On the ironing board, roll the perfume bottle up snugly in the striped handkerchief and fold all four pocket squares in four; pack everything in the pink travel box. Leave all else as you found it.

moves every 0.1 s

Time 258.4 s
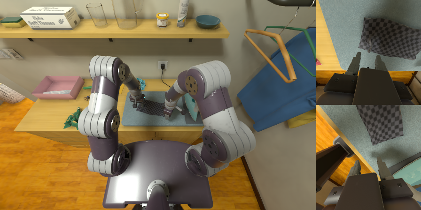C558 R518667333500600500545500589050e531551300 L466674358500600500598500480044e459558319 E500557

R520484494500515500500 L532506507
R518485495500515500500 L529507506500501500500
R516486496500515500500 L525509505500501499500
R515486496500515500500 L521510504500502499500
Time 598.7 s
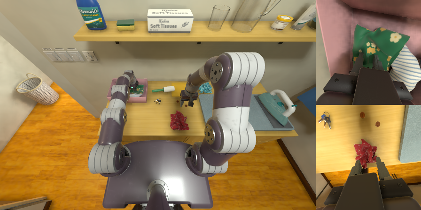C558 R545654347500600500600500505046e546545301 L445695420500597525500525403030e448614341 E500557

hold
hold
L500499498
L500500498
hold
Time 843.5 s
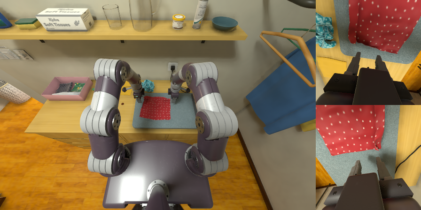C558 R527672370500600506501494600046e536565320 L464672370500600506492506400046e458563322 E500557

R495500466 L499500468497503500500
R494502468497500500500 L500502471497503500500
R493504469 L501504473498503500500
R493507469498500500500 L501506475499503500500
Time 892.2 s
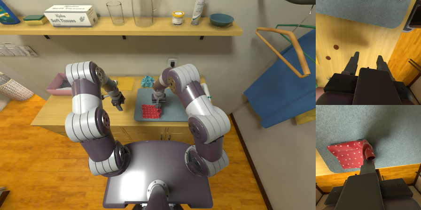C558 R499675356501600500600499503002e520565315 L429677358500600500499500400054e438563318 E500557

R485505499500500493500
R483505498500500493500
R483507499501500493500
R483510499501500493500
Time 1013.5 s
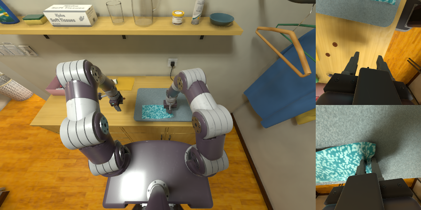C558 R520691356499600500600501506015e530573323 L429670353499600500499500400054e439557312 E500557

R496503499
R496502499500500500495
R495502498
R496503498500500500494
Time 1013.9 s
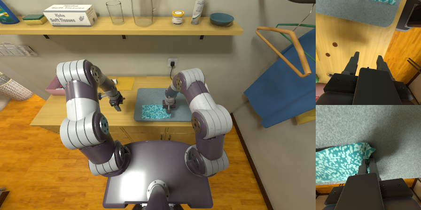C558 R518691356499600500600501506010e529573322 L429669353499600500499500400054e439557312 E500557

R495503498500500500494
R495502498500500500495
R497502498500500500495
R499503498500500500495
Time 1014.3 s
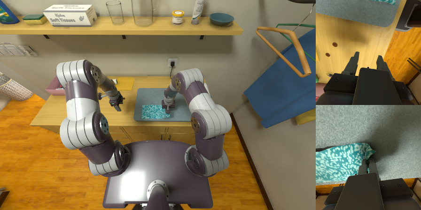C558 R517691356499600500600501506010e528573322 L429669353499600500499500400054e439557312 E500557

R499503498
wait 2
R500500499
R499501498
R499501498500501500500
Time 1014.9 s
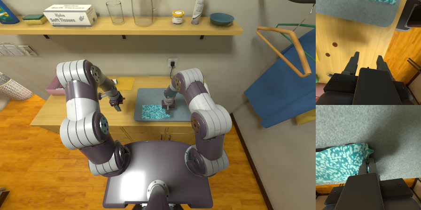C558 R517691356499600500600501506009e528573322 L429670353499600500499500400054e439557311 E500557

R499499498
R499498498
R498496498
R497492498500501500500
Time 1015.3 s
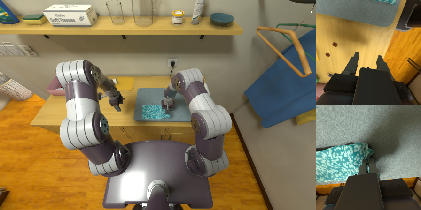C558 R517690355499600500600501505005e528572321 L429669353499600500499500400054e439557311 E500557

R496489499
R494486499
R493485499
R496490499499501500490
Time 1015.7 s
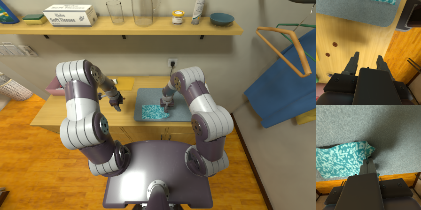C558 R514685355500600500600500504005e527569319 L429669353499600500499500400054e439557311 E500557

R499496499
R500500499500500500500
hold
R501499499
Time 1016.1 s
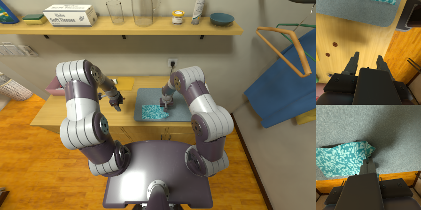C558 R513684355500600500600500504004e527569319 L429670353499600500499500400054e439557311 E500557

hold
hold
hold
hold
R495488499
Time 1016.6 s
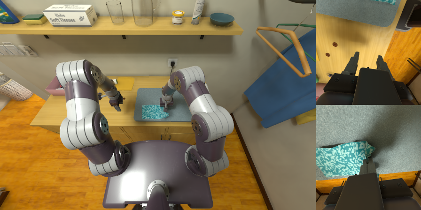C558 R513684355500600500600500504004e527568319 L429669353499600500499500400054e439557311 E500557

R489477499
R487475499
R487480499
R487486500
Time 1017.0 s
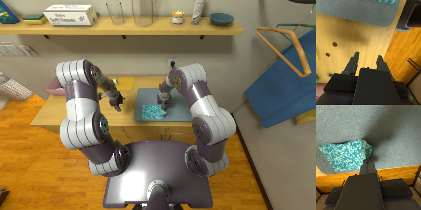C558 R508675355500600500600500504004e525563315 L429669353499600500499500400054e439557311 E500557

R486491500
R487493499500500500500
R487494498
R487496498
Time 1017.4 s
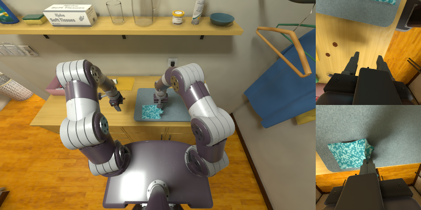C558 R502672355500600500600500504004e522562313 L429670353499600500499500400054e439557311 E500557

R488497499
R493498500
hold
hold
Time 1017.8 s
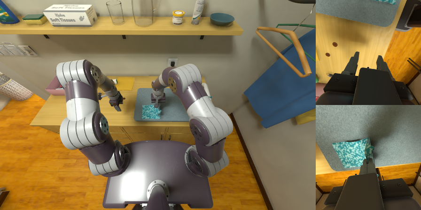C558 R499671355500600500600500504004e521563313 L429670353499600500499500400054e439557311 E500557

hold
R492502498500500497500
R483506498500500494500
R479509499501500493500
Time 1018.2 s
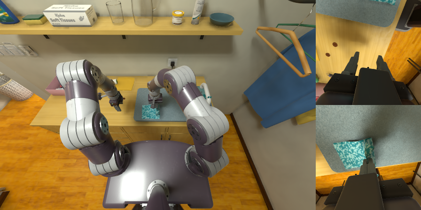C558 R494673355506600500600494504004e517565314 L429669353499600500499500400054e439557311 E500557

R480509499501500493500
R481509498501500494500
R482510498501500494500
R484511499500500495500
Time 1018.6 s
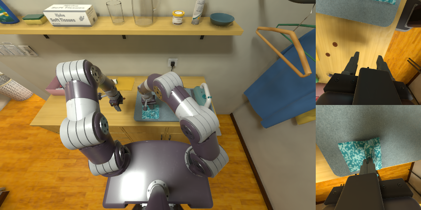C558 R486678355516599500599484504004e508572314 L429670353499600500499500400054e439557311 E500557

R486511499500500495500
R488510499501500496500
R490509499501500497500
R492508498
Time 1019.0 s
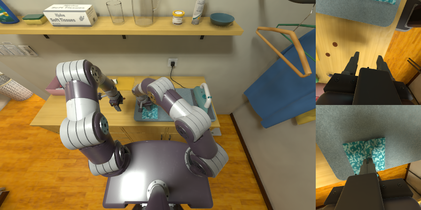C558 R481682355522598500598478503004e502579315 L429670353499600500499500400054e440557311 E500557

R493508499500500498500
R495507499500500498500
R497506499501500498500
R499503499
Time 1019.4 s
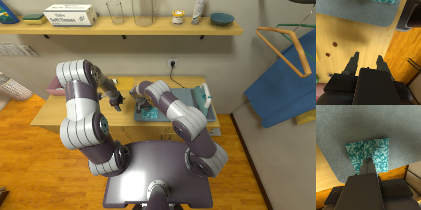C558 R478686354524597501597475503004e499583315 L429670353499600500499500400054e440557311 E500557

hold
R501499499
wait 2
R498500499
R496502499499500500500
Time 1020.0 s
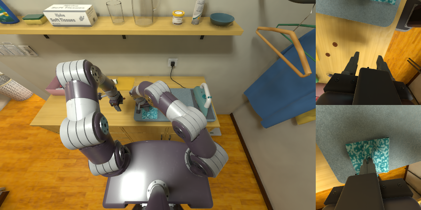C558 R478686355524597501597476503004e499584315 L429670353499600500499500400054e440557311 E500557

R496502499
R497501499500499501530
R496499500500499503500
R496498499500500506500
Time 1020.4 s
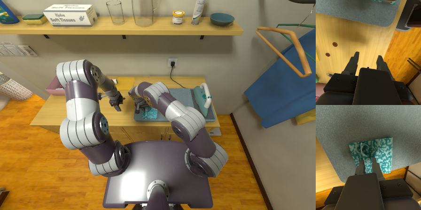C558 R476687355523597500597477504035e498585316 L429670353499600500499500400054e440557311 E500557

R497498499500500507500
R498498499500500507536
R498498499500500508500
R499498499500500509500
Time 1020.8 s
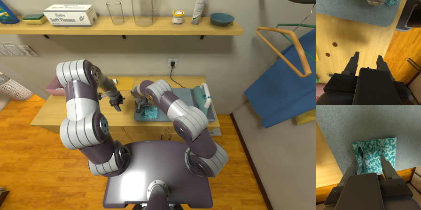C558 R474686355512599500599488504070e501582316 L429670353499600500499500400054e440557311 E500557

R501499499499500510500
R502499499499500509500
R502498499500500506500
hold
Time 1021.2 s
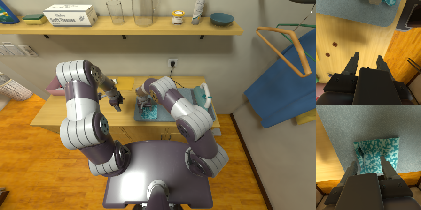C558 R474686355500600499600500504070e504579316 L429670353499600500499500400054e439557311 E500557

hold
hold
R500499511
R501499522
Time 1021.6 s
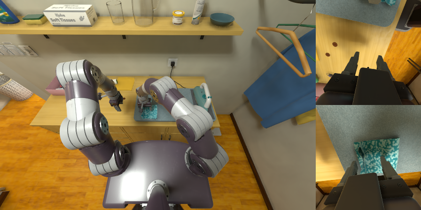C558 R474686357500600499600500504070e505580317 L429669353499600500499500400054e440557312 E500557

R501500522501501500500
R499500517
R497500511
R495501506
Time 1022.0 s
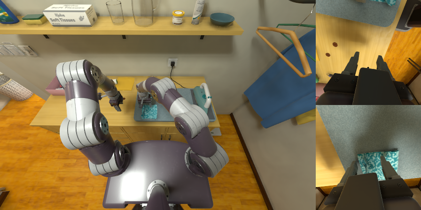C558 R473686364500600500600500503070e505585320 L429670352499600500499500400054e439557311 E500557

R492503503
R490503502
R489502500
R488501499
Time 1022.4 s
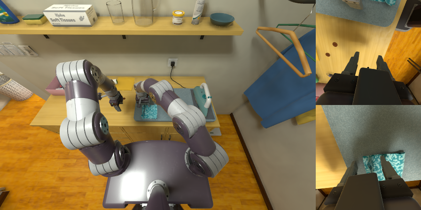C558 R469688366500600500600500503070e502589321 L429670353499600500499500400054e440557311 E500557

R487500499
R487500499
R486500499
R486500499
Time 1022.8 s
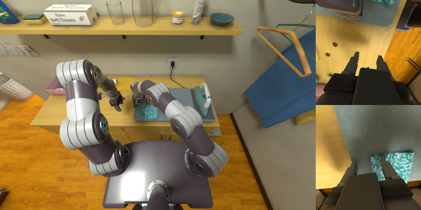C558 R463688366500600500600500503070e499592321 L429670353499600500499500400054e440557311 E500557

R488500499
R490500499
R493500498
R495498499
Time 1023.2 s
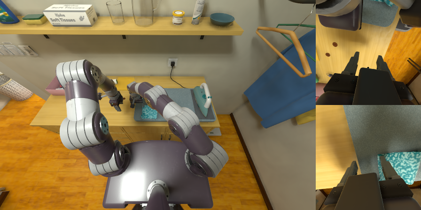C558 R458689365500600500600500503070e497596320 L429670353499600500499500400054e440557311 E500557

R498496498
R501492496
R502486494
R503481493
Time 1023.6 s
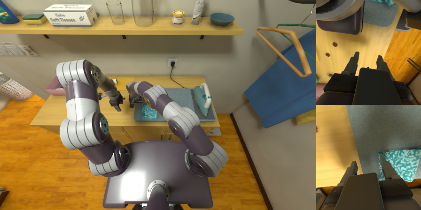C558 R457686364500600500600500503070e497593319 L429670353499600500499500400054e440557311 E500557

R504476492
R505476492
R504485494
R502494497
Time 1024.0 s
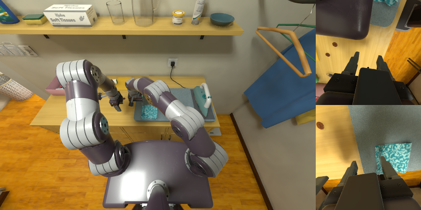C558 R459677362500600501600500504070e498584317 L429669353499600500499500400054e440557311 E500557

hold
hold
R513504497
R524510495
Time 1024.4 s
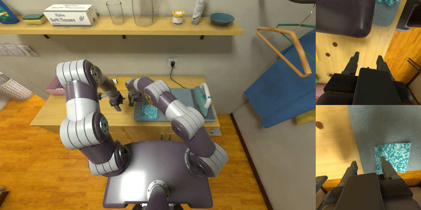C558 R461678361500600500600500503070e499583317 L429670353499600500499500400054e440557311 E500557

R524513494
R515514495
R506516496499499500500
R499516497
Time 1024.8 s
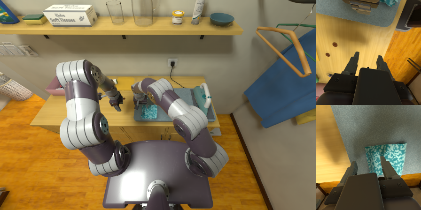C558 R467685360500600500600500504070e501584318 L429669353499600500499500400054e439557311 E500557

R494511497500500500500
R490504498
R488501498
R488501498
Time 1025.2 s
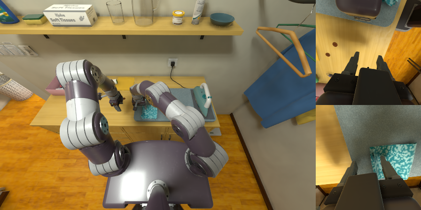C558 R463688359500600499600500504070e499588318 L429670353499600500499500400054e440557311 E500557

R491503499
R493503500
hold
hold
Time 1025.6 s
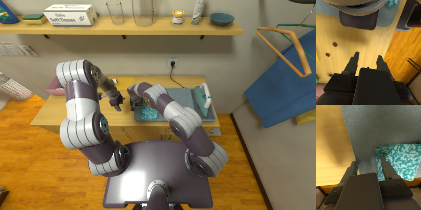C558 R460689359500600499600500504070e497591318 L429670353499600500499500400054e440557311 E500557

hold
hold
R501500499
R501501499
R501502499
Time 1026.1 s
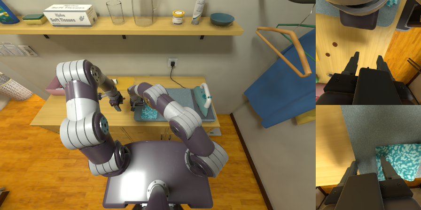C558 R460690359500600499600500504070e497591318 L429670353499600500499500400054e440557311 E500557

R501503499
R501503499
R501503498
hold
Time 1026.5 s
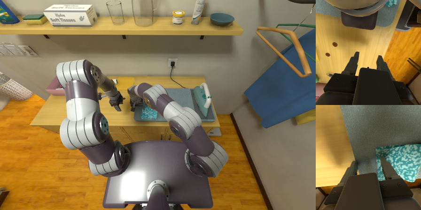C558 R459691359500600500600500504070e497592318 L429670353499600500499500400054e440557312 E500557

R501503499
hold
hold
R501491498
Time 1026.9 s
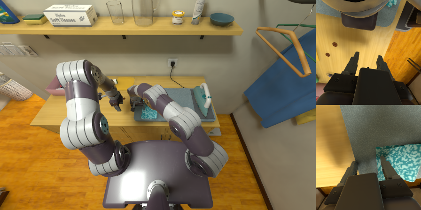C558 R459691360501600500600499504070e497592318 L429670353499600500499500400054e440557312 E500557

R501480498 L500499499
R501473499 L500498499500500499500
R503474498500500501490
R507476498 L502499499
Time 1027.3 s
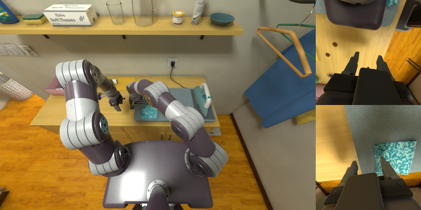C558 R460681359500600500600500504060e498585316 L429669353500600500499500400054e439557311 E500557

R513478497
R522479496 L502500500
R530479495500500500500 L502500500
R537481493 L503501500
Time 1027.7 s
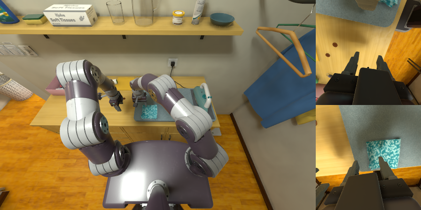C558 R468673358499600500600501504060e504574314 L429670353500600500499500400054e439557312 E500557

R541482492 L503501500
R541484491 L503501501
R540486491500500499490 L504501502
R539487491 L508501503
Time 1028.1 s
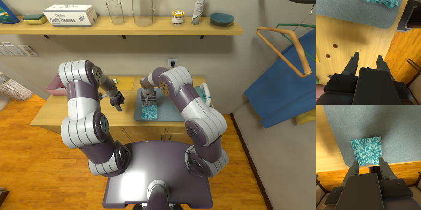C558 R485666355499600501600501504051e514563311 L430671354500600499499499400054e440558313 E500557

R537487492 L513501504
R536488490 L521501507
R537488490 L527501509
R538490489 L532501509
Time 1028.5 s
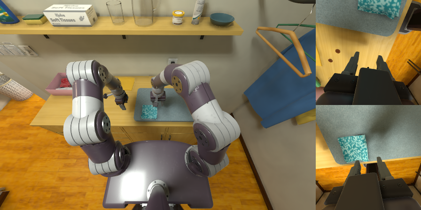C558 R500661351499600501600501504050e524555307 L438672357500600499499499400054e444559315 E500557

R537491489 L534502509
R536493489 L532502509
R535495490499499499496 L529503507
R534498491499497499500 L526503506
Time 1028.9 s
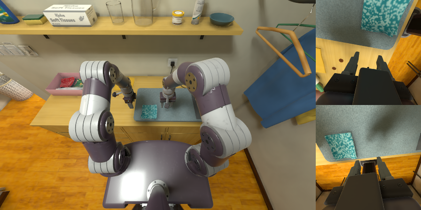C558 R515658347499600501600501505047e532550302 L451673361500600499499499400054e451561318 E500557

R533499492499494499500 L522504506
R531500492500493499500 L520505505
R530500493500493499500 L520505505
R530500493500493499500 L519506504
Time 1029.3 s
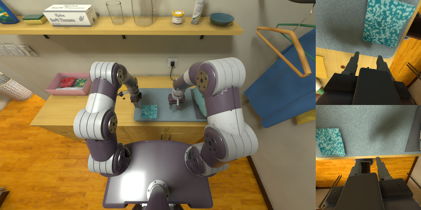C558 R528658344499600500599501514046e538548300 L460675363500600499499499400054e456564320 E500557

R530499493500493500500 L518506504
R529499494500493500500 L517507503
R526500494500493499500 L515506502
R516500496 L509504501
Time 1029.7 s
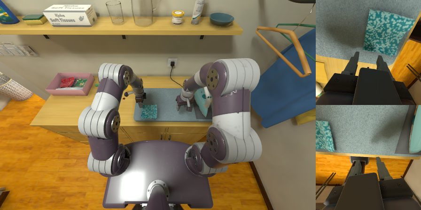C558 R540658342498600500597502524046e544546298 L467678365500600499499499400054e460567322 E500557

hold
hold
hold
R500499499
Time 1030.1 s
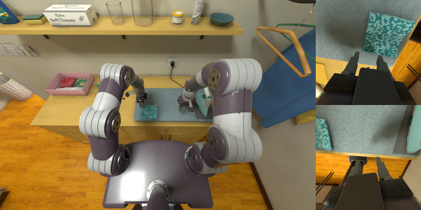C558 R541658342499600500597501525046e544546298 L468679365500600500499500400054e461567322 E500557

hold
L500499498
hold
hold
L499499499
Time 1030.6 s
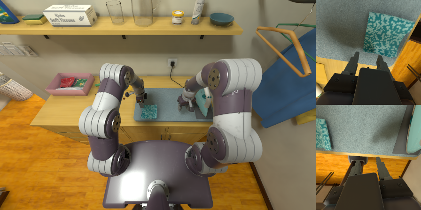C558 R541658342499600500597501525046e544546298 L468679365500600500499500400054e461567322 E500557

hold
L502500499500500500496
L513502499
L523504499499500500500
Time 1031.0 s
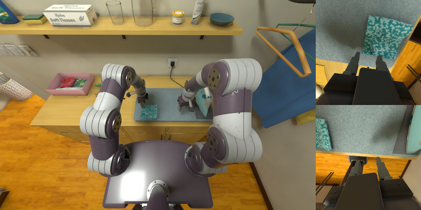C558 R541658342499600500597501525046e544546298 L472680365500600499499499400050e462568322 E500557

L526506499498500500500
L523507499
L517507499499500500500
L511508499499500500500
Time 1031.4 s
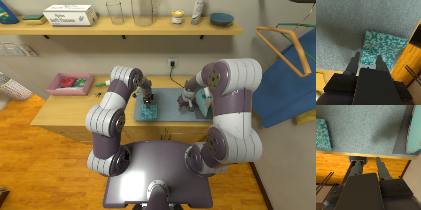C558 R541658342499600500597501525046e544546298 L480683365499600497499497400050e468571324 E500557

L506509499499499499500
L502510499
L500511499
L500511499
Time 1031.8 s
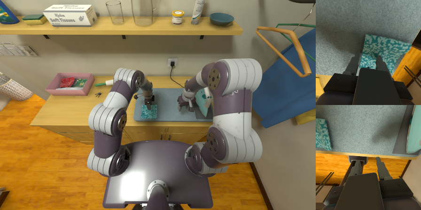C558 R541658342499600500597501525046e544546298 L481688365500600496500496400050e469575326 E500557

L500507499
hold
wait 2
L500500499
L500502499
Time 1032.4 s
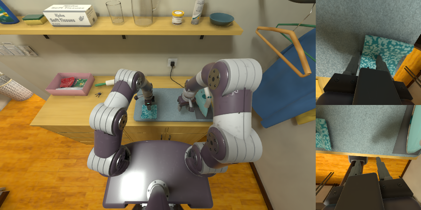C558 R541658342499600500597501525046e544546298 L481689365500600496500496400050e469577326 E500557

L499504499
L499505498
L500505498
L500504499
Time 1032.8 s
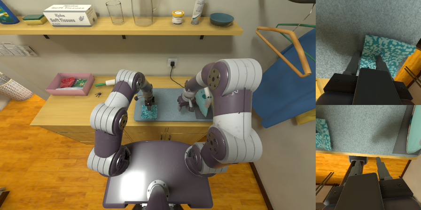C558 R541658342499600500597501525046e544546298 L481691365500600496500496400050e469578327 E500557

L500505498
hold
L500505498500501500494
L500504496
